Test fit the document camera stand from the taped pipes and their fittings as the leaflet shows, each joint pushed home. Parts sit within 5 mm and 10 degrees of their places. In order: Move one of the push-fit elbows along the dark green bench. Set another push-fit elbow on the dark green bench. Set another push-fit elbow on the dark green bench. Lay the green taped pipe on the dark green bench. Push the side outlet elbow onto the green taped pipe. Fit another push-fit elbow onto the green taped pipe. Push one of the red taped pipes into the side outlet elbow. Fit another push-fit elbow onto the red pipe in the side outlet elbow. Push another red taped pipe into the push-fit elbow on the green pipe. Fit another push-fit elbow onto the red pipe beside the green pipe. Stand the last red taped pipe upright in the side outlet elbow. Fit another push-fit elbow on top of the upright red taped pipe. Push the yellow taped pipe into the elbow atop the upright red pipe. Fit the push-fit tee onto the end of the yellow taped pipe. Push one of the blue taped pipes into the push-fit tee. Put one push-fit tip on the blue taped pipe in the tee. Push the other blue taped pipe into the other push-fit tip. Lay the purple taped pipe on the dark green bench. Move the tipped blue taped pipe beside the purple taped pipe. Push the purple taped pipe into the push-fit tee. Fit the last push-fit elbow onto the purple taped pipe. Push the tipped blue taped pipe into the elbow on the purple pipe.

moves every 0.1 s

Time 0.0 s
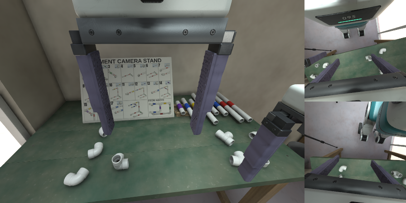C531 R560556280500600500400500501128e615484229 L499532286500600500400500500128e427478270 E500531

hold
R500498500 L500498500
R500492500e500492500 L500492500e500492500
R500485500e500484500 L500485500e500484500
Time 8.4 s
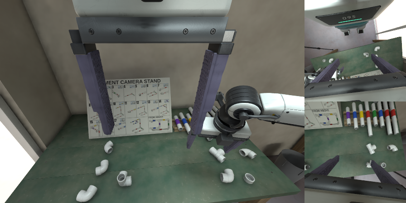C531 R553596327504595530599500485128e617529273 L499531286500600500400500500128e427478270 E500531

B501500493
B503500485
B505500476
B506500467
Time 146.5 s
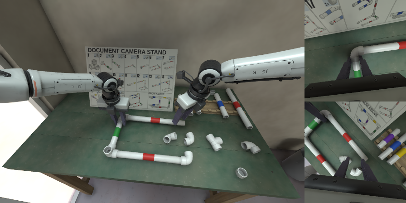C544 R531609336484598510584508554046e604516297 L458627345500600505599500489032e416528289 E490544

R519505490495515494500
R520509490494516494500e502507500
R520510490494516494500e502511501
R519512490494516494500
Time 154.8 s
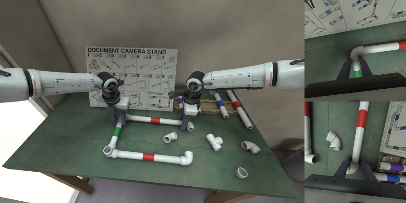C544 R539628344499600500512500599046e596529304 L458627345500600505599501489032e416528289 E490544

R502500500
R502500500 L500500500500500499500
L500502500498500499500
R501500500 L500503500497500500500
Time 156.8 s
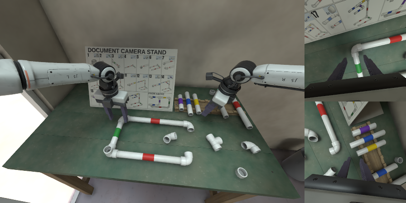C544 R568614354490597521559489580036e620526284 L458618345500600500598500479067e415524288 E490544

R531499511506516504500 L495498494500518500500
R532499511506516504500 L496500494500518500500
R532500511506516504500 L496501494500519500500
R531499511505516505500 L496500494500519500500
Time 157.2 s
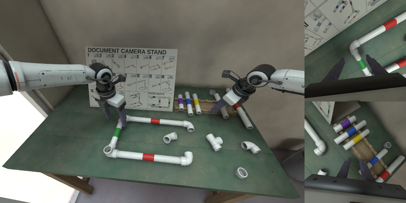C544 R584614359490594533580488559036e626529275 L455618341500600501586500449086e411524287 E490544

R532499511505517505500 L496500494499518500500
R532499511506517504500 L496500494499519500500
R532499511506516504500 L495501494500519500500
R532499511506516504500 L495501494500518500500
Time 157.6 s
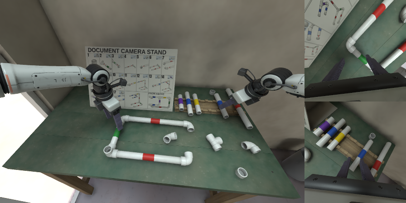C544 R598613364493590543593490536036e630531268 L453618339500600500568500427086e408524285 E490544

R532499511506516504500 L496500494500518500500
R533499511505516504500 L496500494500519500500
R533499511505516504500 L496500494500519500500
R533499510506516504500 L496500494499518500500
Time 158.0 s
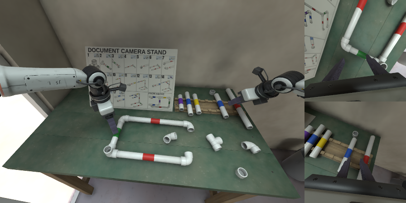C544 R611613368498586551599494514036e631533265 L452618336500600501547500412086e405524284 E490544

R532499510506516504500e502498496 L496500494499518500500e496497497
R528499509505514503500 L496501494500519500500
R522498507504511502500 L496501494500519500500
R514500504502507502500 L495501494500518500500
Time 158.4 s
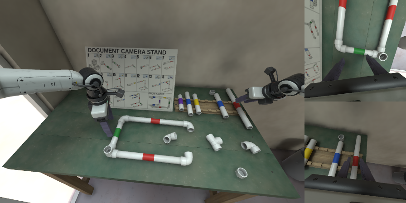C544 R624612372505582557600500491036e632533263 L450618333500600500516500401086e402524282 E490544

L496500494500518500500
L497503494500517500500
L497507495500514500500
L497513497500510500500
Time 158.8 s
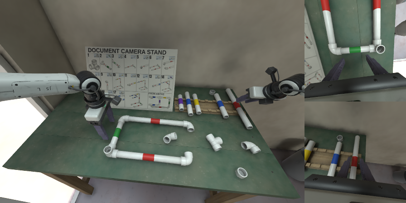C544 R625612373505582557600500490036e632533264 L448620331500600500492500400086e400525281 E490544

L499520498499506500500
L500522499
L500519500500501501500
L499512500
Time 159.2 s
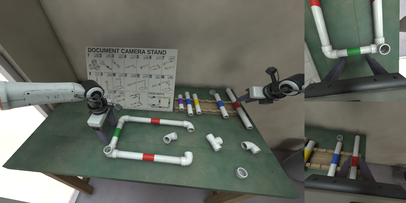C544 R625612373505582557600500490036e632533264 L448629331500600499488499401086e401530282 E490544

hold
hold
hold
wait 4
R501510507
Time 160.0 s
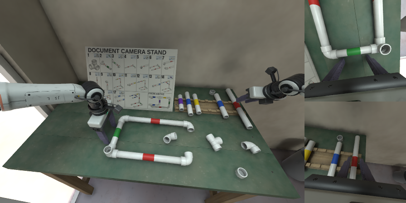C544 R625612373505582557600500490036e632533264 L448629331500600500488500401086e401530282 E490544

R502520514
R501526517
R501526518
R501519513
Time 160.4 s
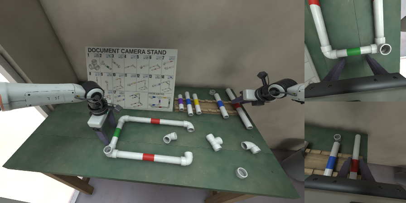C544 R625623380505582557600500490036e627534274 L448629331500600500488500401086e401530282 E490544

R501511507
R501504503
hold
hold
R500500500500500500464
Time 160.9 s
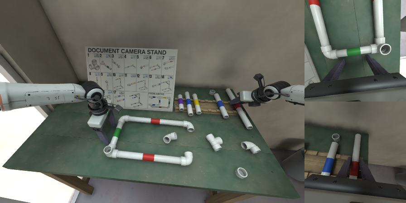C544 R626626382505582557600500491036e625535277 L448629331500600500488500401086e401530282 E490544

hold
hold
hold
R500499500
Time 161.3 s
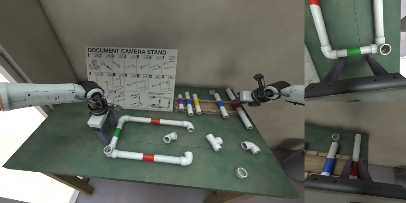C544 R626625382505582557600500491026e625535277 L448629331500600500488500401086e401530282 E490544

R500495500
R500489500
R500481500 L500500500
R498474499500498500500
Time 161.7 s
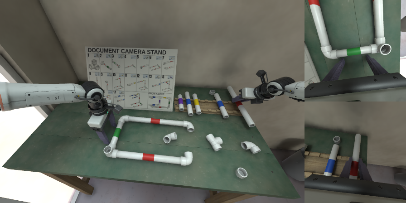C544 R625619382505582557600500491026e626534275 L448629331500600500488500401086e401530282 E490544

R495476495500495500500
R491483491500491500500
R488492487500487500500
R485498484500484500500
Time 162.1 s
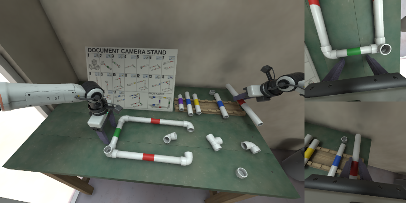C544 R621613377496582557600500507026e630533268 L448629331500600500488500401086e401530282 E490544

R484500482500482500500
R484500482500482501500
R484500482500482501500
R484499482500482500500
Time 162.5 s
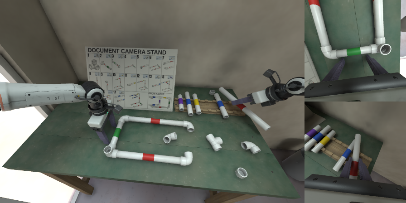C544 R614613369480582554594500534026e632534262 L448629331500600500488500401086e401530282 E490544

R483499481500482500500
R484498481500482500500
R485498481500482500500
R484497481500482500500
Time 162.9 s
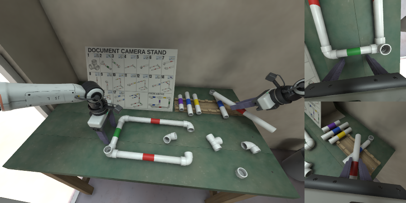C544 R607612360466582547581500558026e634535257 L448629331500600500488500401086e401530282 E490544

R484497481500482500500
R485498480500482500500
R485500480500482500500
R486502481499483500500
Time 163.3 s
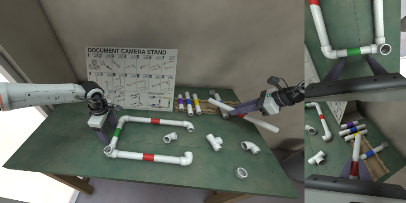C544 R600612352455582536562499578026e634535255 L448629331500600500488500401086e401530282 E490544

R486505481499483500500
R485508480500482500500
R486511480500482500500
R486513480500482500500
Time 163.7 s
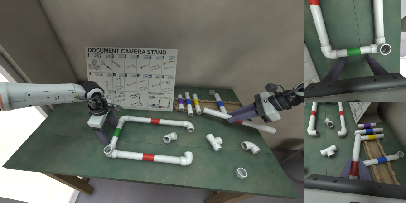C544 R594616343447582523539500592026e634535257 L448629331500600500488500401086e401530282 E490544

R486514480500483500500
R486514480500483500500
R486515483500485500500
R488517488499489500500e496499512
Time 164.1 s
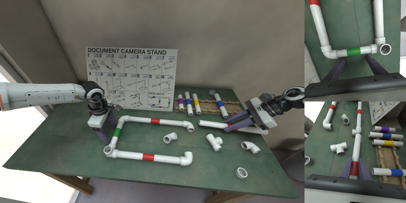C544 R587623335443582509516500599026e633536260 L448630331500600500488500401086e401530282 E490544

R489517493499494500500e496499512
R492515498e498500509
R496508501
R499501501
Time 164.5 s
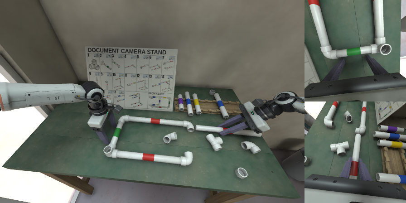C544 R584628334443582507512500599026e631536264 L448629331500600500488500401086e401530282 E490544

hold
hold
R500500500
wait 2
R498500500 L502500500
R495500501 L504500500
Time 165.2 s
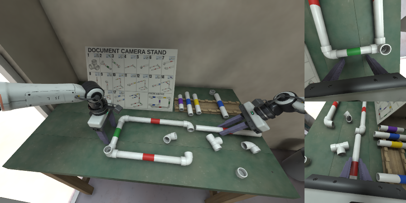C544 R584628334443582507513500599026e631536264 L448629331500600500488500401086e401530282 E490544

R493500501501499499500 L505500499500499499500
R491500501 L506501499
R491499501 L505501499
R492499501 L505500500
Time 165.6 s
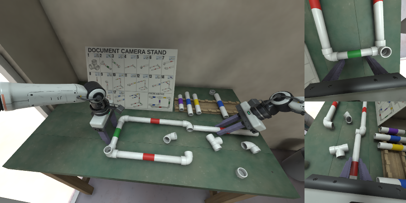C544 R581628334444582507512499599026e631536265 L450630331500600500489500401086e402531283 E490544

R491499501 L506500500
R490499501 L507500499
R488499500 L508500499
R487499500 L510500499
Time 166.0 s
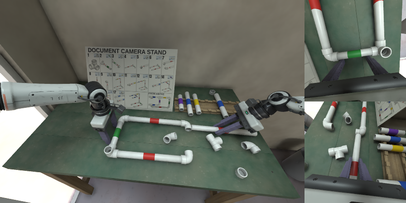C544 R579628335444583508513499599026e631536265 L450630331499600500490500401086e402530283 E490544

R486499500 L512500499
R484499500 L513500499
R483499500 L515500499
R482499500 L516500499500502497500
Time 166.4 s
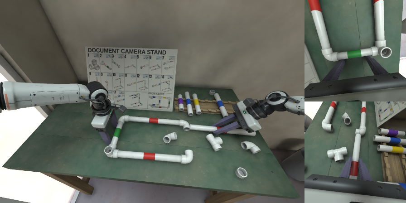C544 R577628335445583508513499599026e631536266 L450630331497600500491500400086e403530283 E490544

R480499500 L518500499
R480499500 L518500499
R479499500 L519500499
R479499499 L520500499
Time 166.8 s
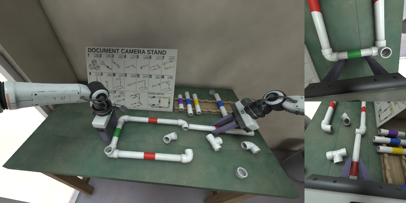C544 R576628336446583509514499599026e630536267 L450629331496600500491500400086e404530284 E490544

L521500498
hold
hold
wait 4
R483499498 L519500499
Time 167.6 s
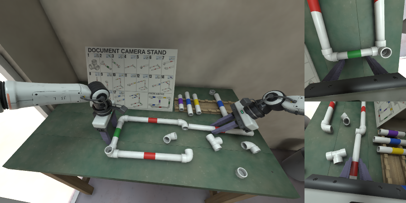C544 R576628336446584509514499599026e630536267 L450629331496600500492500400086e404530284 E490544

R487499498 L516500499
R494499498 L510500500
R501499498 L504500500
R505498499 L498500500
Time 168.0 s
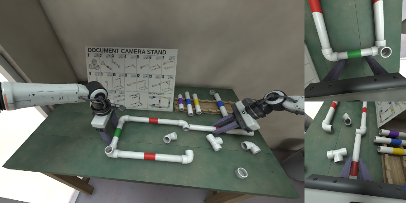C544 R577628335444582507512499599026e630536267 L451629330500600500490500401086e403530283 E490544

R507497500 L494498500
R508487499 L494489500e496490497
R504475499499501500500 L497478500e495486496
R493473497494505499500 L498468499500500497500e488486491
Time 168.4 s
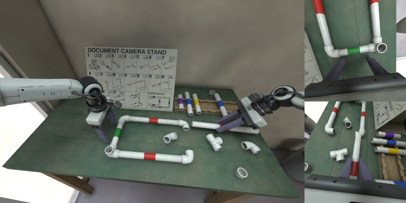C544 R578621335443582507513501599026e631535264 L449623330501600500489500401086e400527281 E490544

R482478494490509498500 L496464497500500492460e480487485
R475482493488511497500 L495468493499500487460e473492479
R472484492487512497500 L496474491498500484460
R471485492487512497500 L496477491498500482460
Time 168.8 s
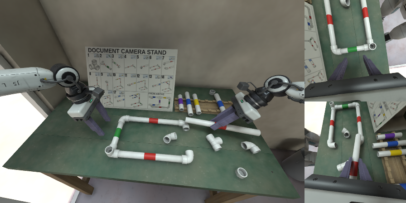C544 R567613332448585501531518593026e631533265 L447609328521598499489501401052e389524273 E490544

R471486493487512498500 L496478490498500481460
R470485492487512498500 L496477490498499481467
R470485492487512498500e491489516 L496476490498499482500
R471485492487513498500 L496476490498500482500
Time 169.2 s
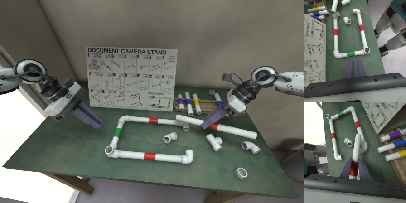C544 R554606329450587493548534581026e628530271 L445598323548588497490502401012e378528261 E490544

R471485492487513497500 L495476490497500481500
R471486491486512497500 L495476491498500481500
R470487492487512498500 L495476491498500482500
R470488493487513498500 L495475490498500482500
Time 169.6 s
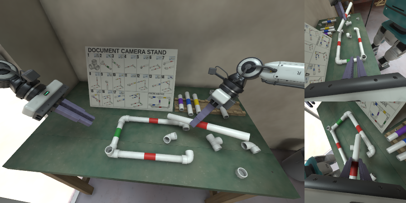C544 R543601325452587486562545564026e623526279 L443589319568573494490501400012e372532252 E490544

R470489492487513498500 L495474490498500481500
R471491492487512497500 L494474490498500481500
R471493492487512497500e481489519 L494474490498500481500
R470494493487513498500 L493474491498500482500e496505490
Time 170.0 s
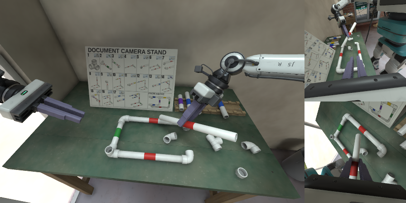C544 R529597322452585477575553541026e615521288 L440577315586550493491501400012e369536246 E490544

R470495493487513498500 L493474491498500482500e496503489
R470495492487512498500 L494473490498500481500
R470494492487512498500 L492474490498500481500
R470494493487512497500 L492473491498500482500
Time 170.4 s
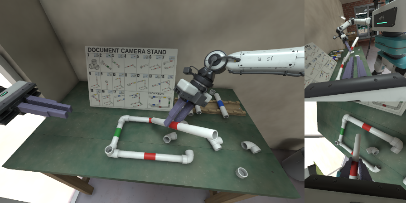C544 R516594318450581470582555515026e607519295 L437565311597523492492501400012e368538242 E490544

R470495493487512497500 L492474491498499482500
R470495492487513498500 L494479493498500485500
R470494492487513498500 L496485494499500490500
R470493493487512498500 L498492497500500495500
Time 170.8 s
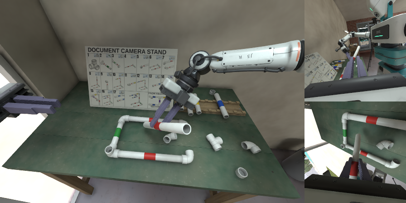C544 R500592315447576463584551484026e598518301 L434555307600501493493500400012e367541238 E490544

R470493493487512497500
R470493493488513497500e480494509
R469493493488513498500e480494508
R470492493487512498500e482498507
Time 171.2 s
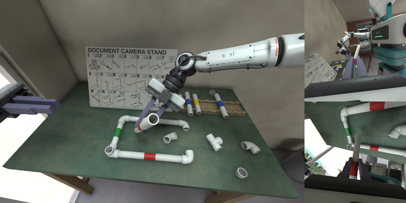C544 R487589311443571459581542459026e589516305 L434555307600500493493500400012e367541238 E490544

R470492493487512498500
R469491493487512498500
R470491493487512497500
R470492494487513497500
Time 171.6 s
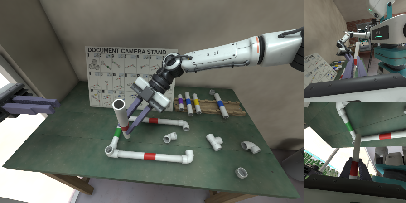C544 R473585309438565456573527437026e581516308 L434555307600500493493500400012e367541238 E490544

R469492494487513498500
R469492494487512498500
R470492494488512498500
R471493494488512498500
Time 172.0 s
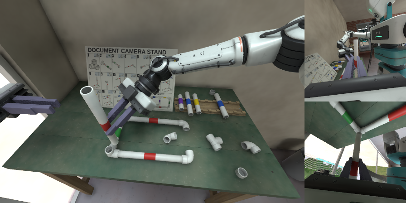C544 R461582306432559456561513422026e572516310 L434555307600500493493500400012e367541238 E490544

R474496494489511498500
R482504497493507498500
R492511499497503499500
R498509500499501500500
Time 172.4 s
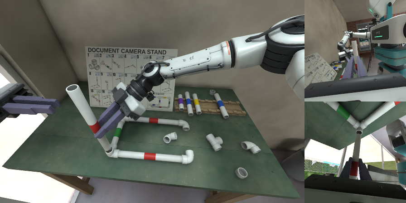C544 R453584304429556458552501415026e567517311 L434555307600500493493500400012e367541238 E490544

hold
hold
R500499500500500500500
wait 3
R501503500
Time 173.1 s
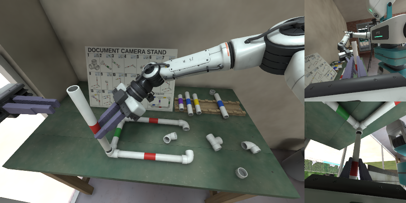C544 R453584305429556458552501414026e567518311 L434555307600500493493500400012e367541238 E490544

R501506501499500500500
R501508501
R501509500
R500510500
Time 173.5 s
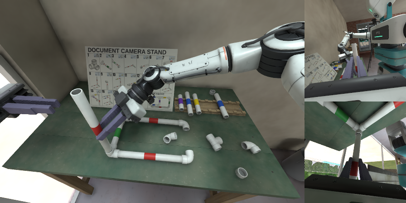C544 R453588305429556457552500414026e567521312 L434555307600500493493500400012e367541238 E490544

R500509500
R500509500
R500508500
R500508500
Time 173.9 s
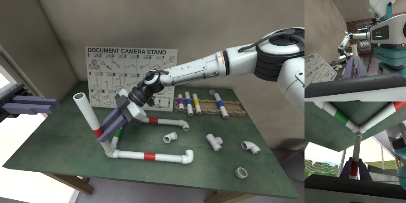C544 R453591305429555457552500414026e566523312 L434555307600500493493500400012e367541239 E490544

R500509500
R500509500
R500510500
R500511500
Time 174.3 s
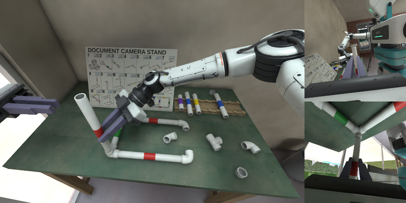C544 R453591305429555457552500415026e566524313 L434555307600500493493500400012e367541239 E490544

R500511500
R500511500
R500511500
hold
R500511500
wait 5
R500511499501501499514
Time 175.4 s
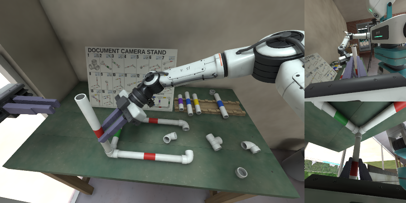C544 R453592305429555457552500415026e566524313 L434555307600500493493500400012e367541239 E490544

hold
R500511500
hold
R499507499500500500500
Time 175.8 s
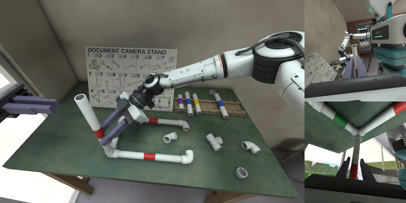C544 R453594305429556457551500414040e566525313 L434555307600500493493500400012e367541239 E490544

hold
R502498501
R506496504
R512491507
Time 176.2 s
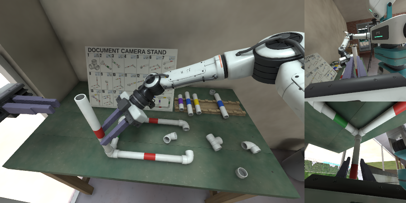C544 R454594306429556457552500414040e567524312 L434555307600500493493500400012e367541238 E490544

R519486510
R528486511500499498500
R537489510501498494500
R544494506501497489506
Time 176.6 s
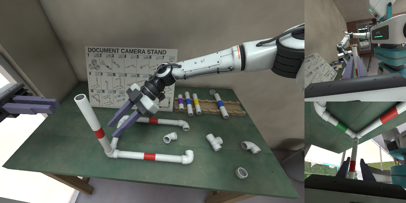C544 R466588310432559457552499415040e575518310 L434555307600500493493500400012e367541238 E490544

R551499501501495485500
R556502499502495484500
R558503498502495483500e517479488
R557502498503495482500e519488489
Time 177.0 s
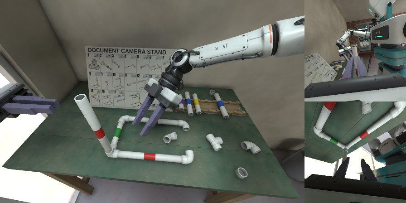C544 R490588310450574455556488418046e583508305 L434555307600500493493500400012e367541238 E490544

R557500499503496482500e521493489
R556497500504497482500e521492488
R555494501505498482500e521492487
R555492501506499482500e521494486
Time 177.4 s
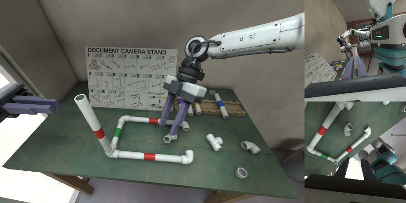C544 R515587310473587459555479419046e593505299 L434555307600500493493500400012e367541238 E490544

R554490501506500482500e521493484
R553489501507500482500e520494484
R553491501508501483500e520497484
R552496501508501483500e520502486
